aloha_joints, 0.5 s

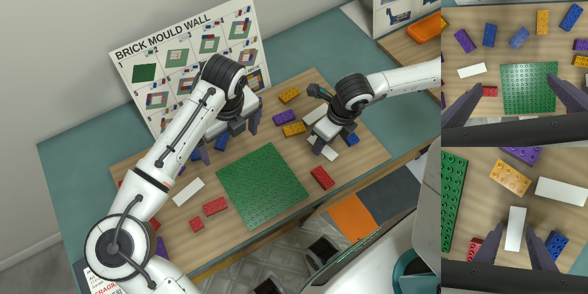R joints 86 55 -90 122 -94 88 -119, 376 -216 39, 0 0 -100, 11 -99 0, 46. L joints 104 15 -89 82 103 -96 67, 478 37 178, 0 0 -100, 0 -100 0, 128. Torso joints 321. Base. Camera 206 196 834, 39 -19 -90, -56 -83 -6
[1.814, 0.267, -1.554, 1.428, 1.792, -1.683, 1.177, 1.00, 1.493, 0.967, -1.579, 2.138, -1.644, 1.531, -2.081, 0.36, 0.321, 0.000, 0.000, 0.000]

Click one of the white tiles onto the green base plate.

[1.814, 0.267, -1.554, 1.428, 1.792, -1.683, 1.177, 1.00, 1.539, 0.975, -1.531, 2.102, -1.582, 1.591, -1.855, 0.36, 0.321, 0.000, 0.000, 0.000]
